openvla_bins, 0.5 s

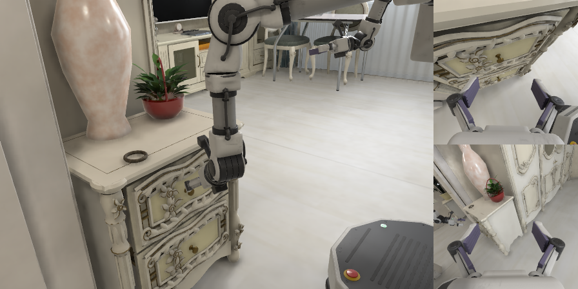R 398 -384 1420, -98 21 -6, -9 -13 99, 96. L -33 108 986, -26 28 92, 91 -26 33, 96. Camera 687, -3 -91 -41

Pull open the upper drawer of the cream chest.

128 128 128 128 128 128 255 131 148 148 139 72 92 255
